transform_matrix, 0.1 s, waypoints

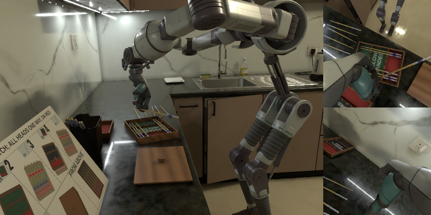R 676 -331 1066, 0 0 -100, 100 0 0, 119, tips 21 -14 152, 30 130 154, 6 130 154. L 723 174 937, 34 63 -70, 43 55 71, 0, tips 25 -51 132, 28 -68 135, 9 -55 80. Base. Camera 814 1361 1284, -16 -95 -28, -98 18 -4
right matrix: -0.001 1.000 0.000 0.676 1.000 0.001 -0.003 -0.331 -0.003 0.000 -1.000 1.066; gripper: 0.119; thumb: 0.021 -0.014 0.152; index: 0.030 0.130 0.154; middle: 0.006 0.130 0.154
left matrix: -0.834 0.433 0.341 0.723 0.545 0.552 0.632 0.174 0.085 0.713 -0.696 0.937; gripper: 0.000; thumb: 0.025 -0.051 0.132; index: 0.028 -0.068 0.135; middle: 0.009 -0.055 0.080
base: 0.000 0.000 0.000

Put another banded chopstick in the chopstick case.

right matrix: 0.000 1.000 0.000 0.676 1.000 0.000 0.000 -0.332 0.000 0.000 -1.000 1.066; middle: 0.006 0.130 0.155
left matrix: -0.675 0.672 0.303 0.716 0.708 0.476 0.522 0.135 0.207 0.567 -0.797 0.917; thumb: 0.024 -0.052 0.132; index: 0.028 -0.066 0.134; middle: 0.009 -0.055 0.081
base: 0.000 0.000 0.001
